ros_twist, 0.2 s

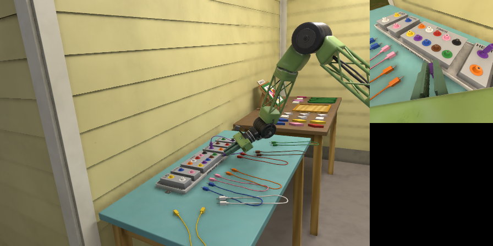R 932 -27 876, 69 52 -50, 68 -69 23, 11. Base. Camera 367 1144 1400, 54 -80 -26, -84 -54 -8

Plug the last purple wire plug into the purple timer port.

twist: {linear: {x: 0.008, y: 0.020, z: 0.092}, angular: {x: 0.53, y: 0.37, z: 0.54}}
gripper: {position: 0.000}
cmd_vel: {linear: {x: 0.000, y: 0.000}, angular: {z: 0.00}}
